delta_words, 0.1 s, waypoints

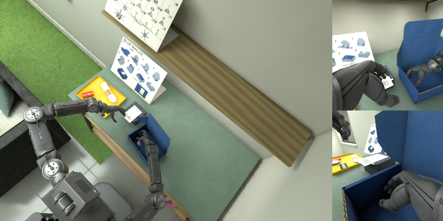R -3 1474 498, -62 75 23, 35 0 94, 22, tips 12 22 105, 18 57 105, 3 57 105, -10 57 102, -28 55 93. L -129 1335 561, 40 81 -42, -75 2 -66, 52, tips 12 -7 105, 18 -71 105, 3 -72 105, -10 -72 102, -23 -73 91. Base. Camera 1505, 11 90 42, 99 -12 0

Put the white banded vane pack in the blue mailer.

R right 0 tipaway 0t500500500i500499500m500500500r500500500l498501500 L up 1 tipnear 1 close 1t500500500i500501500m500501500r500500500l500499500 B500500500
